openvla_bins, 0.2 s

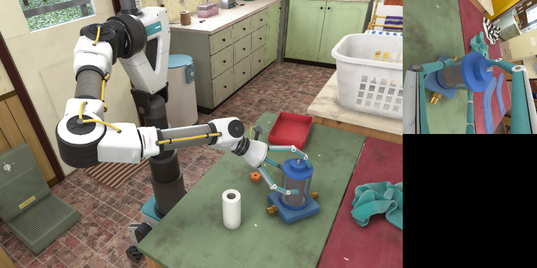R 298 128 898, 85 44 28, 25 13 -96, 87, tips 0 -50 198, 40 24 199, -45 28 199. Camera 771, -7 -83 -56

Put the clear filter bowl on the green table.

127 119 122 128 128 128 105 128 128 128 128 128 128 128 128 128
